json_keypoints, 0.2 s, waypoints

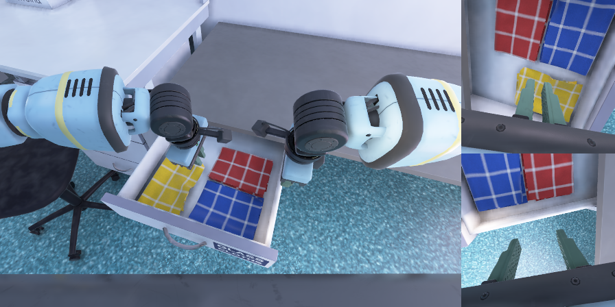R 448 -136 847, 20 -4 -98, 95 -25 20, 54. L 502 83 821, 20 -9 -98, -91 34 -22, 12. Base. Head 0 54. Camera 199 0 1266, 58 0 -81, 0 -100 0
{"right": {"points": [424.2, -131.1, 964.1, 413.1, -126.9, 839.1, 482.7, -145.5, 854.0]}, "left": {"points": [477.5, 93.2, 937.6, 487.1, 88.0, 817.0, 516.7, 77.0, 824.2]}, "base": [0.0, 0.0, 0.000], "head": [-0.001, 0.951]}

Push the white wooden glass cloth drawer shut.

{"right": {"points": [418.3, -160.7, 991.8, 399.1, -156.0, 867.4, 472.9, -172.7, 879.0]}, "left": {"points": [462.4, 99.7, 951.0, 467.5, 97.0, 830.1, 496.1, 86.7, 835.5]}, "base": [0.0, -0.2, 0.000]}
